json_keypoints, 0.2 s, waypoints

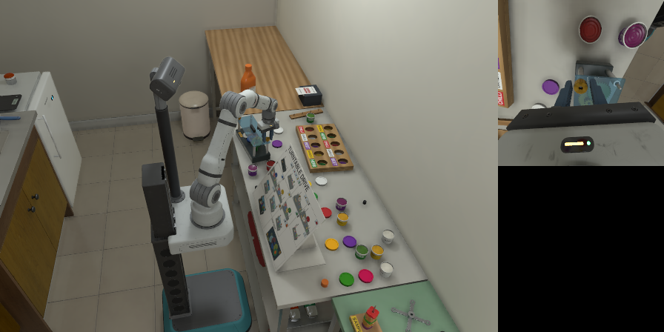R 446 410 143, 0 1 -100, -95 -32 -1, 34. Base. Camera -8 -1206 1462, 16 72 -67, 98 -20 1
{"arm": {"points": [445.2, 408.4, 262.9, 470.9, 418.3, 143.1, 420.2, 401.1, 142.7]}, "base": [0.0, 0.0, 0.000]}

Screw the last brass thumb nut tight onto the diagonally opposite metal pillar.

{"arm": {"points": [445.1, 409.0, 262.6, 462.8, 430.4, 142.9, 428.9, 389.0, 142.4]}, "base": [0.1, 0.0, 0.000]}
